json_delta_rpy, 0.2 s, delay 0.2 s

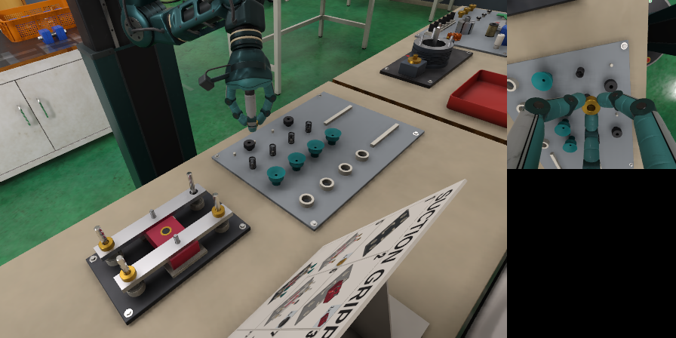R 355 45 966, -1 1 -100, -77 64 1, 18, tips 0 -17 151, 15 8 151, -15 9 152. Base. Camera 817 -337 1350, -59 48 -66, 67 74 -6

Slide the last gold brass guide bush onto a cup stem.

{"arm": {"position": {"x": 6.7, "y": -47.1, "z": 8.2}, "rotation": {"roll": -0.1, "pitch": 0.0, "yaw": -0.7}, "grip": 0.02}}
